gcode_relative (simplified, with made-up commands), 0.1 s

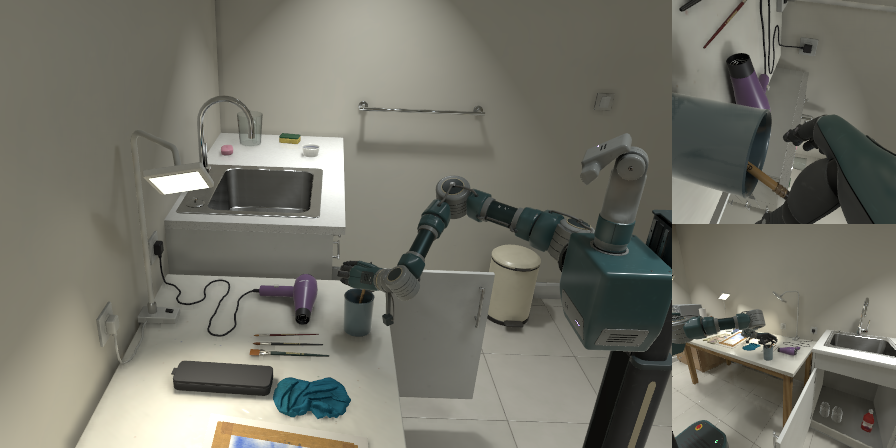R 584 -307 141, -6 -85 -52, 99 -13 10, 96, tips 15 -10 124, 21 102 126, 4 105 125, -13 106 122, -28 103 103. Camera 688 1160 1016, -1 -90 -43, -100 0 4

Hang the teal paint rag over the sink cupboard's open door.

G91 G1 X0.2 Y5.4 Z4.3 A0.0 B0.0 C0.0 S73.8
M100 (thumb) 0.1 2.1 0.5
M100 (index) -0.1 -1.5 0.5
M100 (middle) 0.0 -3.1 0.0
M100 (ring) 0.0 -2.3 0.1
M100 (little) -0.1 -1.6 0.8
